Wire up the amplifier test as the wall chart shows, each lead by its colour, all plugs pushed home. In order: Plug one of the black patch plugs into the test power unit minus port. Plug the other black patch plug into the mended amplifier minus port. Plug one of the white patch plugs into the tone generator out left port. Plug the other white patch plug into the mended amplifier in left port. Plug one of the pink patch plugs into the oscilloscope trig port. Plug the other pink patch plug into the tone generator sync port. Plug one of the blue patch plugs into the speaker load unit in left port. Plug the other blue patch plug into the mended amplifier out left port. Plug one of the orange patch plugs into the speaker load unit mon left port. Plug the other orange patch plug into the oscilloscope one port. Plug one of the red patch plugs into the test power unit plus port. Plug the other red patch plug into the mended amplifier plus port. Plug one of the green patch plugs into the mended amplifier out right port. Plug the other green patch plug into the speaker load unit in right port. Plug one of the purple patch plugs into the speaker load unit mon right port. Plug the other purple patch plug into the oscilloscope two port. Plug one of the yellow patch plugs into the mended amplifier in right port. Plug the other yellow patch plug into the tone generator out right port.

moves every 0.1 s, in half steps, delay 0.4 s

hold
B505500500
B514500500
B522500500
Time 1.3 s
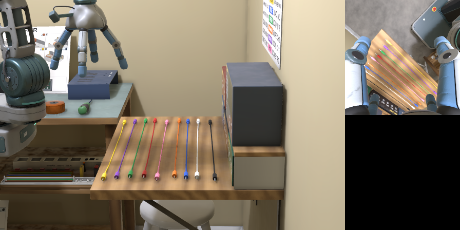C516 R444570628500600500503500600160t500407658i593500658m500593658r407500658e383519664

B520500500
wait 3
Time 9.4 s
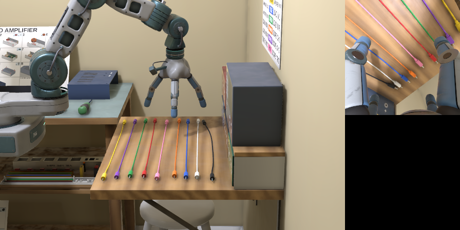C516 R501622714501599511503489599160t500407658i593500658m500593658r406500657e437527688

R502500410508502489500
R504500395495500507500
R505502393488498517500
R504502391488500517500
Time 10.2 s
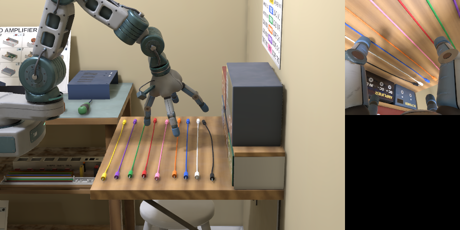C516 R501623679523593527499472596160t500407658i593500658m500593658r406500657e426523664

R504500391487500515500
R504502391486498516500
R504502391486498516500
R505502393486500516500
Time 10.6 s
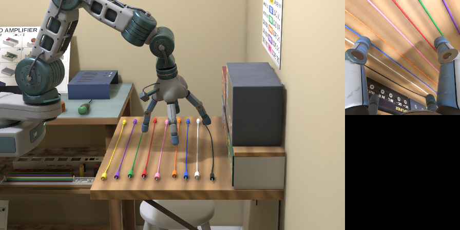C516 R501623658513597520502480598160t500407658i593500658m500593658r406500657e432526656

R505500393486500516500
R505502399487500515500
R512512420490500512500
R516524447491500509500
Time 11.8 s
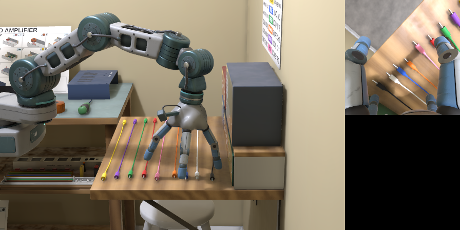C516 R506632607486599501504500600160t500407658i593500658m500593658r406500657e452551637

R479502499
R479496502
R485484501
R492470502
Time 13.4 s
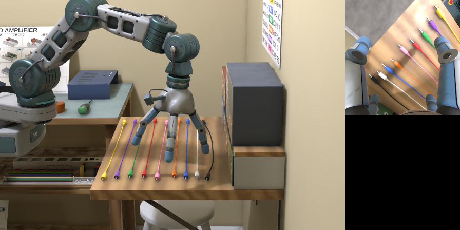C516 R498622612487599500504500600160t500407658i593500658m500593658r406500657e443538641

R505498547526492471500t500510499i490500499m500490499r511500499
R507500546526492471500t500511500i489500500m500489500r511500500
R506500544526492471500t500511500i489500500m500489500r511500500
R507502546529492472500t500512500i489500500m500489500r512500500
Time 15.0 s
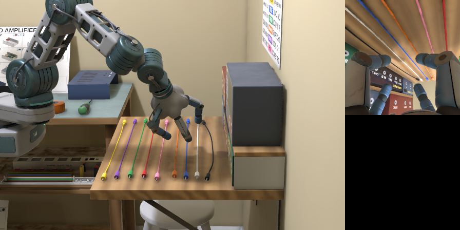C516 R507623653531580551466459585071t500457658i547500658m500547658r453500658e433532636

R522500603501478497500t500504500i494500500m500494500r506500500
R523500605499478498500t500502499i497500499m500497499r502500499
R523502605499478498500t500501500i497500500m500497500r502500500
R523502605499478498500
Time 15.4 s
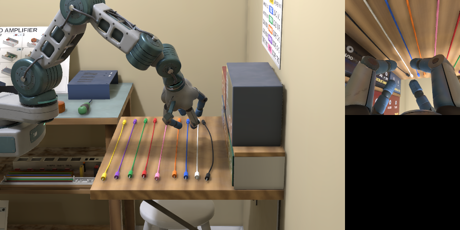C516 R511623675522580556452460578041t500473658i533500658m500533658r468500658e441534646

R521500601501478497500i498500500m500498500r502500500
R520500599502478499500
R520502593502480499500
R515514571501486497500
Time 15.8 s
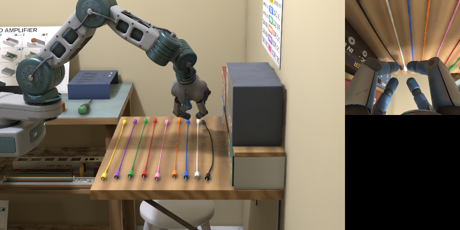C516 R516623697514580558439460569030t500477657i526500658m500526658r474500657e449538657

R510524547501492497500
R506518521502496499500
R503508505500498500500
hold
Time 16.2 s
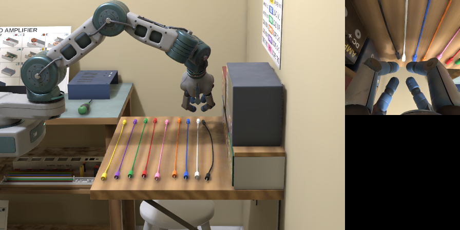C516 R521623718505580560429461558028t500476658i524500658m500524658r476500658e458546668

hold
hold
hold
hold
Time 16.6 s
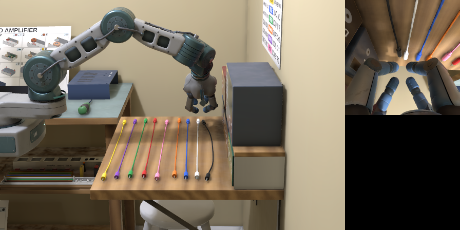C516 R522627724502580560426461555028t500476658i524500658m500524658r476500658e461551671

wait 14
R513518512500504500500
R525536519500506500500
R523544520
R513540509
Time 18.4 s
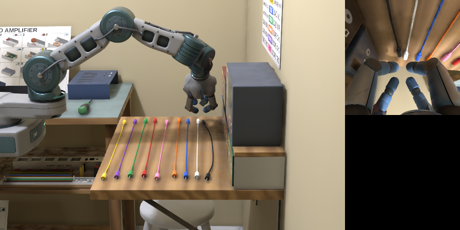C516 R522627724503580560426461555028t500476658i524500658m500524658r476500658e461550671

R505530502
R503522501
R500516500
R498512501
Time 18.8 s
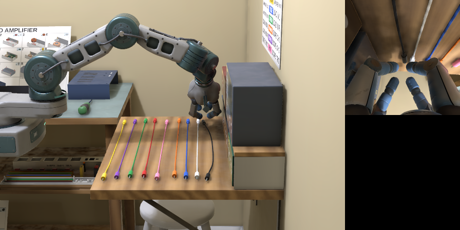C516 R526634727504580560427461556028t500476658i524500658m500524658r476500658e464555674

R500510500
R500510500
R500510500t500499500i503500501
Rt500505500i497500501m500494500r506500500
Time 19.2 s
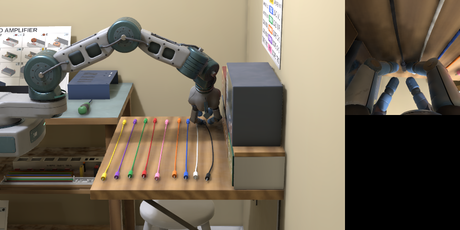C516 R526639727504580560427461556028t500476658i523500657m500524658r476500658e465558674

Rt500505499i496500499m500493497r507500497
Rt500513494i481500491m500478489r522500489
Rt500521487i470500480m500467478r533500478
Rt500523485i467500476m500468476r532500477
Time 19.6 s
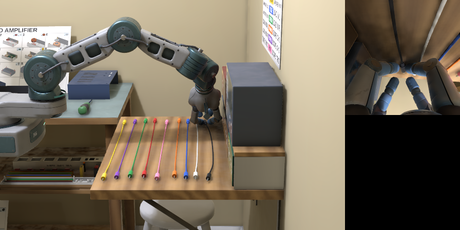C516 R527639727505580560427462557027t500478657i521500656m500524658r476500658e465558674

Ri469500477m500474481r525500482
Rt500519488i470500478
Rm500475482
hold
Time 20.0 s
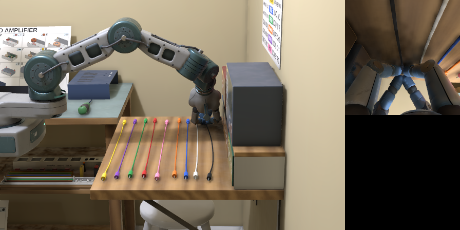C516 R527640727504580560427461557004t500486654i513500654m500509651r491500651e465559674

hold
hold
hold
hold
R498494501
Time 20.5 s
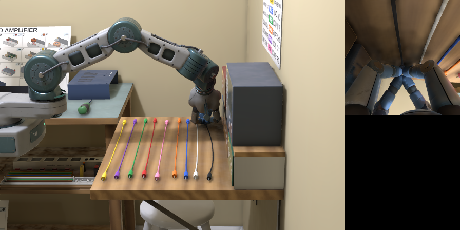C516 R527640727504580560427461557003t500486654i513500654m500508652r491500651e465559674

R496486497501502502500
R496484488500510504500t500517490i473500481m500478484r522500484
R498490479500518509500t500512494i481500488m500485490r515500491
R499502480502516508500t500506497i488500494m500493496r507500496
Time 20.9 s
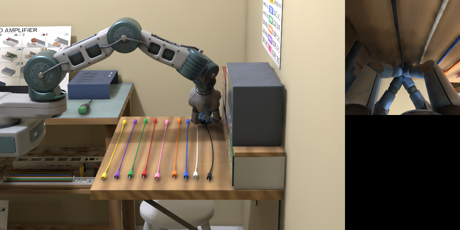C516 R527640727504580560427461557003t500486654i513500654m500508652r491500651e465559674

R502510486500512504500t500505498i490500495m500494497r506500497
R501508493t500502499i494500497m500498499r501500499
R499502498t500496502i504500501m500507503r493500503
Rt500491503i510500503m500513505r487500505
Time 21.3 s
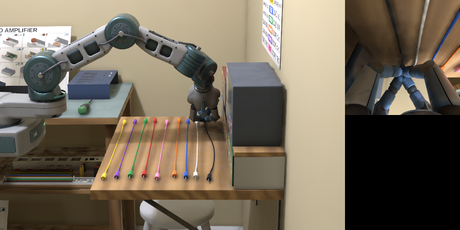C516 R526637725506580560434458562004t500486654i513500654m500509652r491500652e464555673

Rt500490503i511500503m500513504
Rt500491502i509500503m500509503r491500503
Rt500497500
Rt500498501i501500501
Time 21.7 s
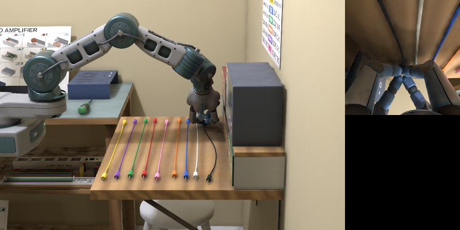C516 R526639723507580560437458565009t500484655i514500654m500513654r487500654e463555672

R500500500
R500496500i501500500
R500490500
R499472498
R498456496t500501500
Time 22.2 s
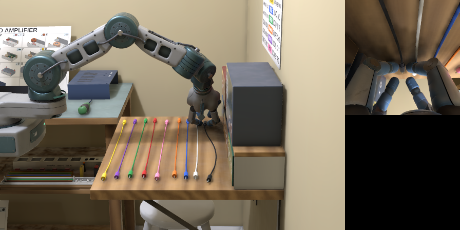C516 R526639723507580559436458565028t500476657i523500657m500523658r476500657e463555672

R496448491
R496450487
R497466490
R498486496
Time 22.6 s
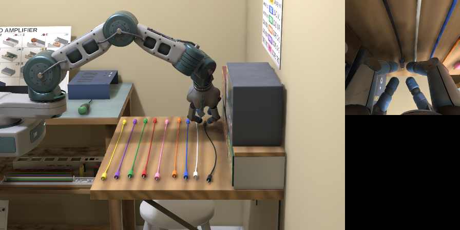C516 R526636723507580559436458565029t500475658i524500657m500523658r476500657e463553672

hold
hold
hold
R504522509500498500500
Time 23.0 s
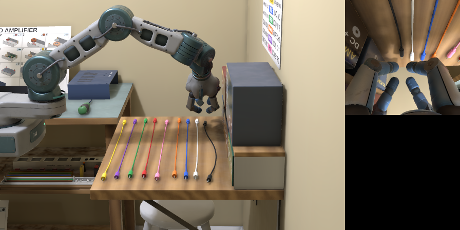C516 R525626721508580559437458565028t500476658i524500657m500523658r476500657e460549670

R506544517
R506552517500498500500
R504542507
R501530502
R500524500
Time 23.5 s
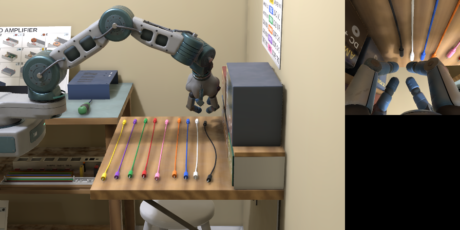C516 R525627722507580559436458564028t500476658i524500657m500523658r476500657e461550671

R500516500500500500500
R500512500
R500510500
R500512500t500499500
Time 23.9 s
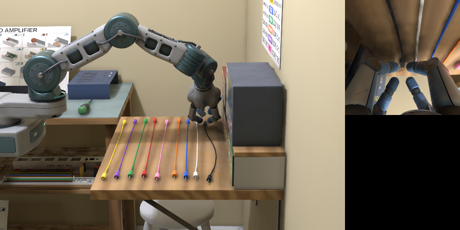C516 R526637724506580560436458564028t500476658i524500657m500523658r476500657e463555672

Rt500498500i501500501
R498510501t500503501i498500501m500495500r505500500
hold
Ri498500501m500495500r505500500
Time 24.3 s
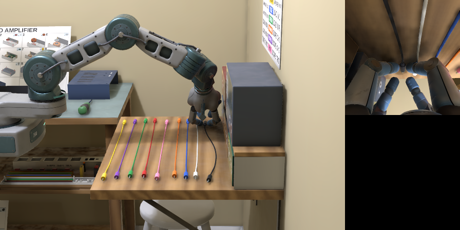C516 R527639724507580560435458564027t500478657i523500657m500523658r476500657e464556672

Rt500499500i502500501m500499499r501500499
Rt500508496i488500495m500486493r514500493
Rt500516491i476500486m500474484r526500484
Rt500520488i471500481m500470480r530500480
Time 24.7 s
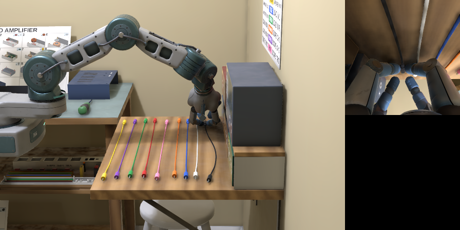C516 R527639724507580560435458564020t500482657i519500656m500521658r479500658e464556672

R499504503t500518489i473500482m500478485r521500485
Rt500520487i469500478m500475481r525500481
Rt500520488i470500478m500474480r526500481
hold
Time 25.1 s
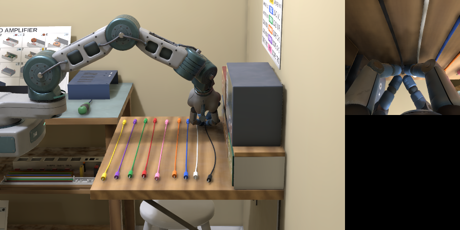C516 R527640724507580560436458564006t500484656i516500655m500510653r490500653e464556672

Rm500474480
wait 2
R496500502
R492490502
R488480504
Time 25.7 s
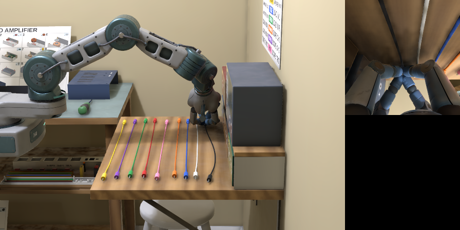C516 R527640724507580560436458564002t500487654i514500654m500508652r491500652e464556672

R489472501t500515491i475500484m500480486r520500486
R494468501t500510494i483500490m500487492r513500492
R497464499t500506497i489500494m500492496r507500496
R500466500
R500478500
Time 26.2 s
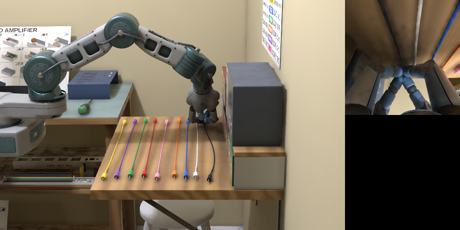C516 R525638724506580560436458564002t500487654i514500654m500508652r491500652e463554672

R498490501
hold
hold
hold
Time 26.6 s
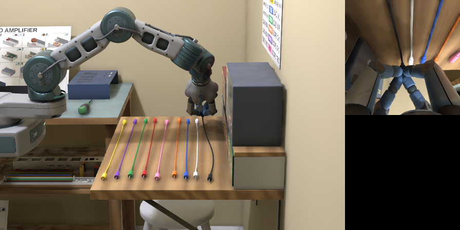C516 R524631724507580560436458564003t500487655i514500654m500509653r490500653e461550672

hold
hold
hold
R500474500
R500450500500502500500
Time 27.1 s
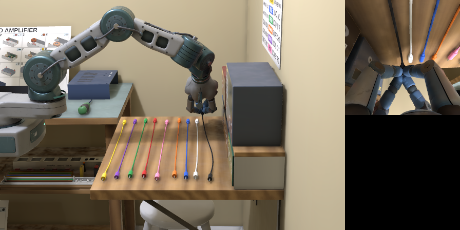C516 R524629724506580560436458564003t500487655i514500654m500509653r490500653e461550672

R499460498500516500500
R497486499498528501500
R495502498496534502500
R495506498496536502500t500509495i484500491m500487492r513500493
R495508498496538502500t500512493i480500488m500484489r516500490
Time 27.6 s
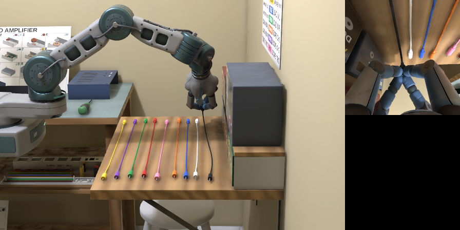C516 R524624724507580560436458564003t500487655i514500655m500509653r490500653e459548672

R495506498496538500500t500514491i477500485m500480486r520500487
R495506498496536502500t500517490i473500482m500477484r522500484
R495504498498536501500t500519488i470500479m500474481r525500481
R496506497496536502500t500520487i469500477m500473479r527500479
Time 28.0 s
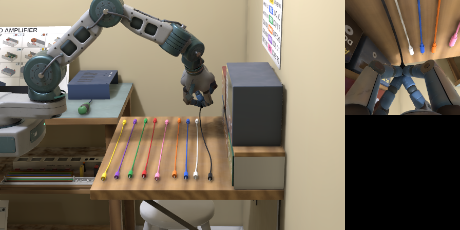C516 R524623724519581556453458577003t500487655i514500655m500509653r490500653e452539674

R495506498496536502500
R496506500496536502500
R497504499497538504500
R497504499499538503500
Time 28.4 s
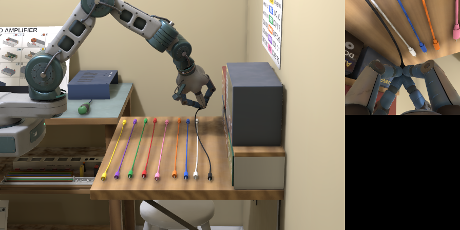C516 R523625723532582547476459588002t500487654i514500655m500508653r491500652e445532679

R497506499496538502500
R496506500496536502500
R496506502496536502500
R497506499497536504500
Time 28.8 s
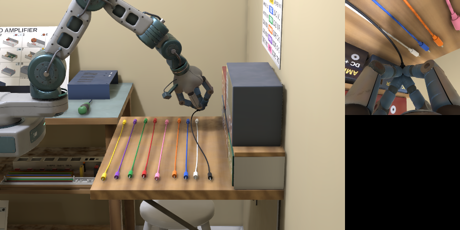C516 R523626722542583536501460592002t500487654i514500655m500508652r491500652e440529684

R497508499499536503500
R497508499499538503500
R497508499499538503500t500518488i471500479m500476482r524500482
R498508501497536504500i470500478m500475481r525500481
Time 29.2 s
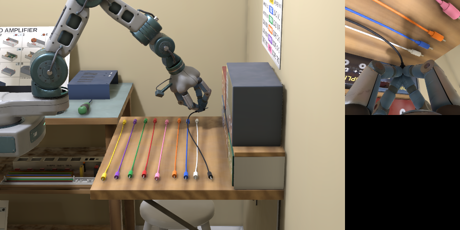C516 R522627722548584524523462589002t500487654i514500655m500508652r491500652e436527691

R501510502497534504500t500520487i469500477m500474479r526500480
R513512500498526501500
R526514498500514500500t500515491i475500483m500480486r520500486
R534514496500506500500t500510495i482500490m500487492r513500492
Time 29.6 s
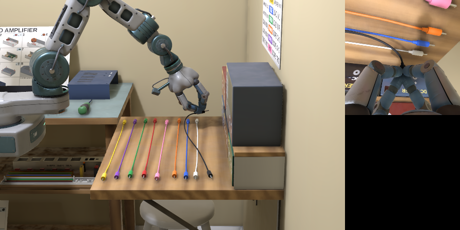C516 R522629721551586508550463578002t500487654i514500655m500508652r491500652e435527699

R535514498t500506497i488500494m500492496r508500496
R522508500i488500493
R509504500
R502500499m500491494
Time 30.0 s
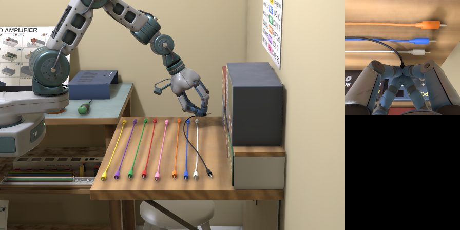C516 R524631721550587498564464568002t500487654i514500655m500508652r491500652e438530705

hold
hold
hold
hold
